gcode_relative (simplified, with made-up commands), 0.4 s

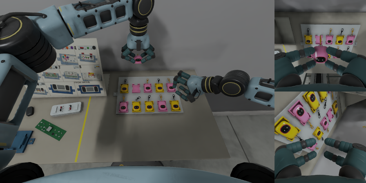R 447 -176 875, 43 59 -68, 44 52 73, 17, tips 18 -16 109, 19 17 109, -19 16 109, -19 -17 109. L 521 -4 964, 0 1 -100, 3 -100 -1, 22, tips 18 20 108, 19 -19 107, -19 -18 107, -19 19 107. Base. Head 0 56. Camera 124 -2 1320, 56 0 -83, 0 -100 0

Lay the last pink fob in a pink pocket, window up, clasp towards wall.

T1 G91 G1 X0.0 Y0.0 Z0.0 A0.0 B0.0 C0.0 S16.7
T2 G91 G1 X0.1 Y-0.1 Z-75.7 A0.0 B0.0 C0.0 S7.0
